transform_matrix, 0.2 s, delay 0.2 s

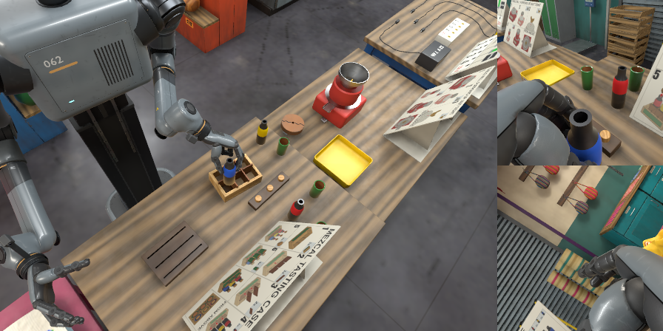R 459 -284 218, 60 79 14, 80 -60 0, 96, tips 17 -13 122, 29 106 123, 6 107 125, -18 107 121. L 379 208 159, 51 -18 -84, -33 -94 0, 30, tips 16 -23 123, 26 -70 125, 6 -70 125, -14 -43 56. Camera 748 -98 979, -35 38 -86, 63 78 8
right matrix: -0.087 0.797 0.598 0.459 -0.107 -0.604 0.790 -0.284 0.991 0.005 0.137 0.218; gripper: 0.096; thumb: 0.017 -0.013 0.122; index: 0.029 0.106 0.123; middle: 0.006 0.107 0.125; ring: -0.018 0.107 0.121
left matrix: 0.794 -0.333 0.509 0.379 -0.282 -0.943 -0.177 0.208 0.539 -0.003 -0.842 0.159; gripper: 0.030; thumb: 0.016 -0.023 0.123; index: 0.026 -0.070 0.125; middle: 0.006 -0.070 0.125; ring: -0.014 -0.043 0.056

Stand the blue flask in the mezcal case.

right matrix: -0.087 0.798 0.597 0.459 -0.107 -0.603 0.791 -0.284 0.991 0.005 0.137 0.218; index: 0.029 0.106 0.124
left matrix: 0.805 -0.338 0.488 0.378 -0.292 -0.941 -0.170 0.206 0.517 -0.005 -0.856 0.148; gripper: 0.015; thumb: 0.020 -0.049 0.115; index: 0.025 -0.055 0.121; middle: 0.006 -0.057 0.120; ring: -0.013 -0.042 0.057
